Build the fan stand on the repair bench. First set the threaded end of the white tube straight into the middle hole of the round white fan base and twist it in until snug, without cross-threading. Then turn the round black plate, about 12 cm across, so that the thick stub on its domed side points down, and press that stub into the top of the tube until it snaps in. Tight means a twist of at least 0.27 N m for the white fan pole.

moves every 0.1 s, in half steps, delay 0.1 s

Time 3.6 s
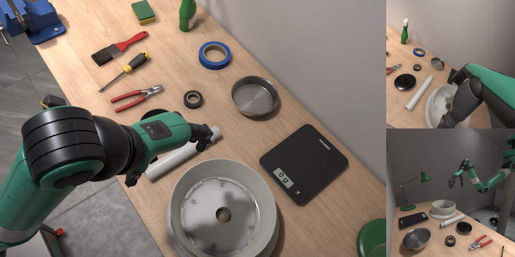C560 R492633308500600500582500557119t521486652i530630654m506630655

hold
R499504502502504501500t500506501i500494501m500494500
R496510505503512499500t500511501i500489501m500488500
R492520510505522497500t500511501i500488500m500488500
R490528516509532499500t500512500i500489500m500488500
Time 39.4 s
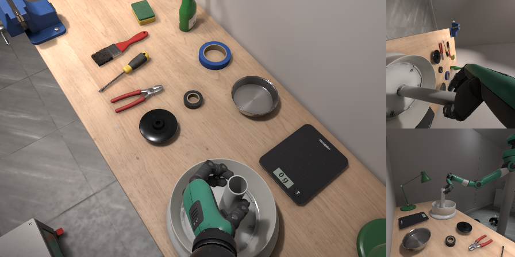C560 R525650298561564547439500579040t521526653i530586655m506586655

Ri500494500m500494500
Ri500499500m500494500
R500500500498504499500t500506499i500496499m500498499
R500500500498516499500t501519496i500488496m500495497
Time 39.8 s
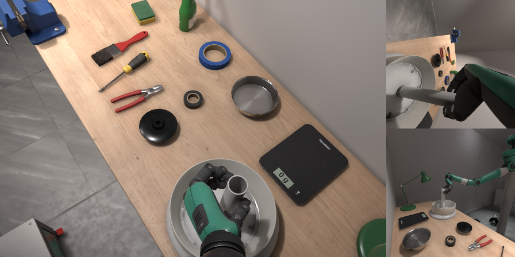C560 R525650298558564550435500576037t521525653i530583655m506581656

R499502504500530500500t503530492i500481494m500491496
R497502508500548500500t503533490i499478492m500489495
R496502511500560500500t503533491i499477493m500488496
R496502513500568500500
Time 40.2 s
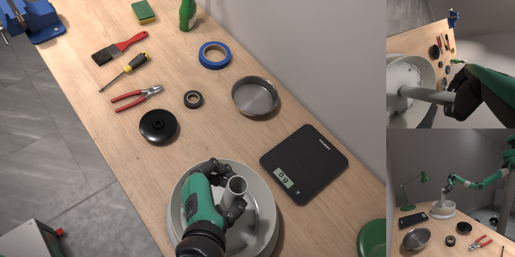C560 R525650298569565531458500591033t521528653i530582655m506581654

R499502515500578500500
R501502515501586498500
R503502516501586496500
R506502515501580498500
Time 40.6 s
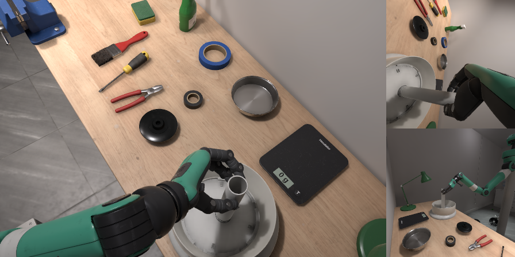C560 R525650300575565487517500599033t521529653i530582655m505581655

R506500513499578497500
R509502511499578497500
R511502510499580497500
R512500508498580499500
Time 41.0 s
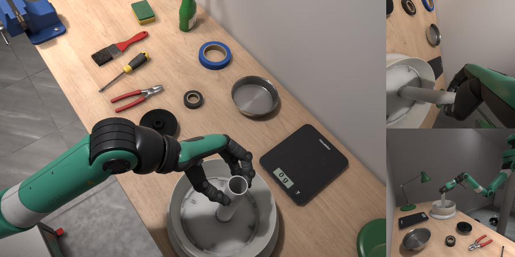C560 R526651301554565447570500572033t521529653i530582655m505581655

R513500506498576499500
R513500504499572497500
R510500501499562497500
R508500501498548499500
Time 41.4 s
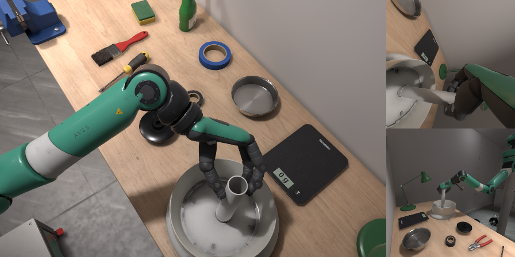C560 R527651301513565425598500517033t521529653i530582655m505581655

R504498499498530499500
hold
R498498499500502500500
hold
